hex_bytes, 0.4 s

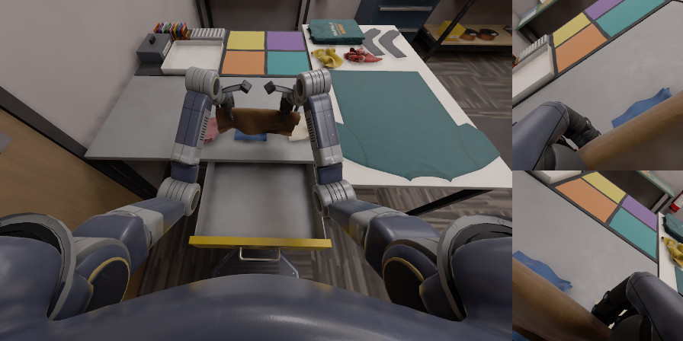R 104 478 518, -11 99 0, 0 0 100, 18, tips 14 26 125, 21 59 127, 5 59 126, -12 58 121, -27 52 110. L -95 478 519, 10 99 0, 0 0 -100, 18, tips 15 -28 124, 21 -63 126, 4 -60 126, -13 -53 122, -28 -55 109. Base. Head 0 60. Camera 1371, 0 87 50, 100 0 0

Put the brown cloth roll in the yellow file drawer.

7FE7FF804800800800F938008008008008008008008008008008008008008008008017FF800800800800F6C8008008008008008008008008008008008008008008007F37CB7FF800800
